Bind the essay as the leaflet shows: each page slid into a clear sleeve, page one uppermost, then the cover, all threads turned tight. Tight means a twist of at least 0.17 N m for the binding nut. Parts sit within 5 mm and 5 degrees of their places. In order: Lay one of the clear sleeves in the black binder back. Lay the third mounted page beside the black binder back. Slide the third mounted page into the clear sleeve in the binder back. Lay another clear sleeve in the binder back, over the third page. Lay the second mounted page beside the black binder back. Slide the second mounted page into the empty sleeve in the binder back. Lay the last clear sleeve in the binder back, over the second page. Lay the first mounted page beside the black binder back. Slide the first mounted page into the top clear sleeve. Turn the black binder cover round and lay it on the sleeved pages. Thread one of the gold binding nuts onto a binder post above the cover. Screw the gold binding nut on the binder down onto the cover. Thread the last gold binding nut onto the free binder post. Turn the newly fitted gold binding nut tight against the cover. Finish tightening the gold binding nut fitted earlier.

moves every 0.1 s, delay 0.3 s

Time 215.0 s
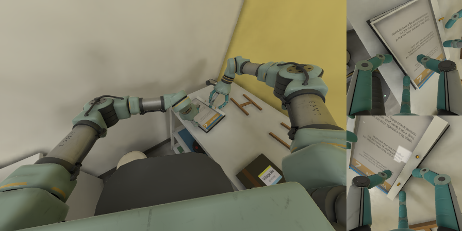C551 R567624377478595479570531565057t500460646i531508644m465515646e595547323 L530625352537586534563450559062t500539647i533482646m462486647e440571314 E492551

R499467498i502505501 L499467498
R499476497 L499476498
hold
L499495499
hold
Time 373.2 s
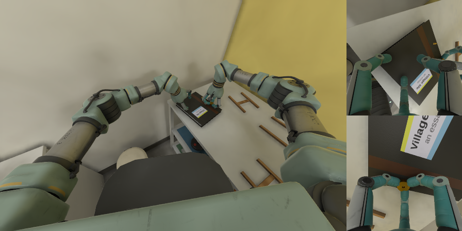C551 R564629382500600500459500591017t500482632i514506631m487509630e598558321 L521622380542585533567447553064t500540646i535480647m466480647e442567316 E492551

hold
Rt500509494i490496494m508491494 Lm495494501
Rt500500499i499500500m501500500
Rt500499500i501501500m499500500
Rt500498500i502501500m497500500
Rt500497499i502502499m497501499
Rt500494500i506504500m493502500
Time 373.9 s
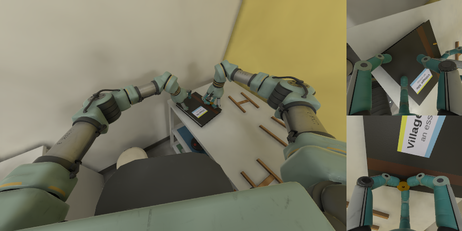C551 R564629382500600500464500593019t500480632i516506632m487510631e598559321 L521622380542585533566447553064t500540646i535480647m465480647e442567316 E492551

Rt500494500i505505501m492503500
Rt500497501m494502501
Rm497501501
hold
Rt500501500i501501501
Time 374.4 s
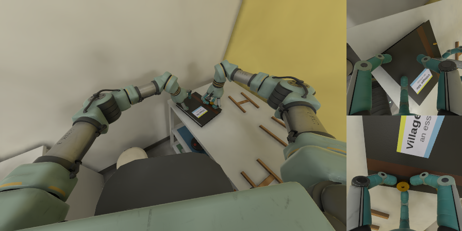C551 R564629382500600500464500593033t500473632i521511632m480513631e598559321 L521622380542585533566447553064t500540646i534480647m465480647e442567316 E492551

hold
R500493500 L499500498
R499483500 L499490498
R499474499 L499480498i504494500
R499469498 L499472498i503496500m497496500
R501472497500496500500 L498473497i499503499m502503499
R503481496500489500500 L496481496i497505500m504505499
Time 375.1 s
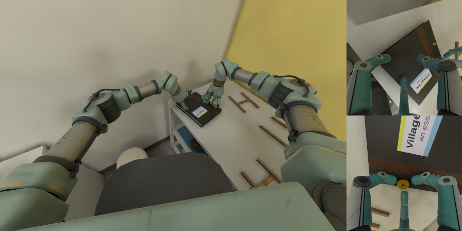C551 R564626382500600499465501593035t500474633i522513633m478513632e598558321 L521621380541585533567447553068t500540646i536477647m463476648e442567316 E492551

R507488494500480500500 L494491494500499499500
R511492493500470500500 L493495494501499499500
R513492491500463500500 L492497493i499501500
R515492490500459500500 L491497492501499499500
R516491489500457500500 L490497491501499499500
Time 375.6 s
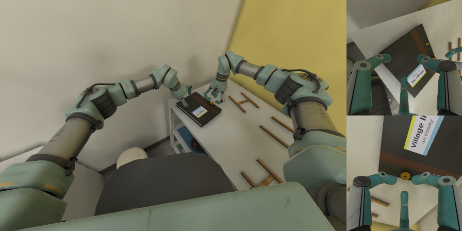C551 R565618381500600500452500588035t500474633i522513633m478513632e601552320 L520614379541585533566447553065t500540646i535479647m465479647e440562316 E492551

R516491489500456500500 L490497490502499499500
R517491489500455500500 L489497489502499499500m500501500e485507496
R516491489500455500500 L487497489502499499500
R517491489500454500500 L486497488501499498500
R516491489500455500500 L486497488502499498500
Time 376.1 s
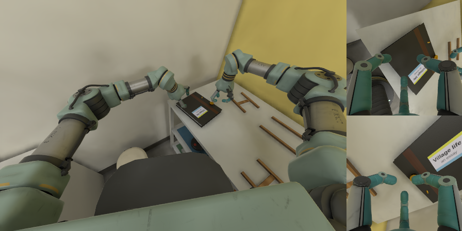C551 R572615377500600500412500547035t500474633i522513633m478513632e607548317 L516613376542583536565445553064t500540646i535480647m465479647e434562316 E492551

R516491489500455500500 L485496487502499498500
R516491489500455500500 L485496486502499498500
R517491489500455500500 L483496486502499498500
R516491489500454500500 L483496485502499498500
R517491490500455499500 L483496485502499497500
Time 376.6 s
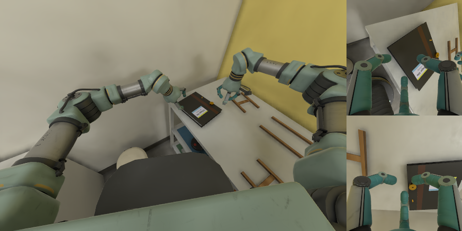C551 R579612373500600500401500485035t500474633i522513633m478513632e613545312 L511612372543582538562442553064t500540646i535480647m465480647e426565314 E492551

R516491490500455499500 L482496485502499497500
R516491489500455500500 L482496485502499497500
R516491489500455500500 L482496485502499498500
R517491489499455500500 L483496485502499498500
R517491489500455500500 L484497486502499498500
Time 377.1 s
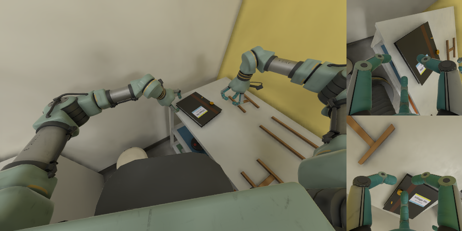C551 R586609369500600500429500429035t500474633i522513633m478513632e618541308 L505611367546579541560439552064t500540646i535480647m465480647e416566310 E492551

R517491489500455500500e507490492 L485497487502499498500
R516491489500454500500 L486497488502499497500
R516491489500454500500 L487497489
R516491489500454500500 L488497489501500498500
R516491490500455500500 L488497490501500498500
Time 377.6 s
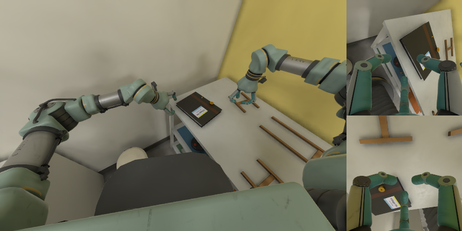C551 R593606366500600500485500401035t500474633i522513633m478513632e623538303 L498610362547576544557435551064t500540646i535480647m465480647e407568306 E492551

R517491490500455500500 L489497491501500498500
R516491489500455500500 L490498491
R516491489500455500500 L491498492501499499500
R515491489500457500500 L492498492501499499500
R515492490500460499500 L493498493
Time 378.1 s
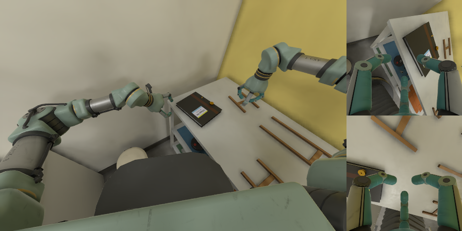C551 R600603362500600500547500412035t500474633i522513633m478513632e627535297 L494609358549574546555433550064t500540646i535480647m465480647e401569302 E492551

R513493492500465499500 L494498494501500498500
R510494494500472500500 L494498495
R506496495500481500500 L495498496
hold
hold
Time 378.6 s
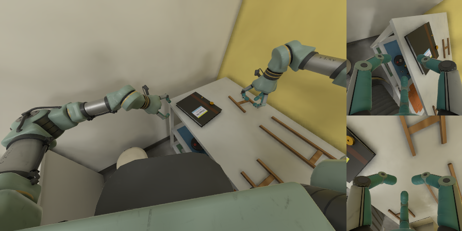C551 R606601358500600500587500451035t500474633i522513633m478513632e630534292 L491609356550573547553431550064t500540646i535480647m465480647e397570300 E492551

hold
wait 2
B497498500
B491496499
B485493498
R501497496500500500500 B478489497
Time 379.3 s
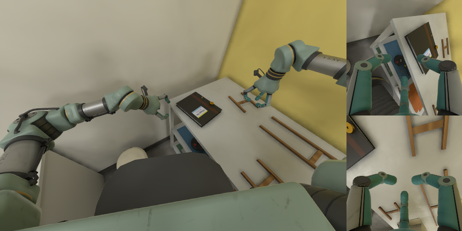C551 R607600358500600500593500462035t500474633i522513633m478513632e631534291 L490609355551572547553431549064t500540646i535480647m465480647e396571298 E492551

B472486496
B466483495
B460481495
B455478494
B450476493
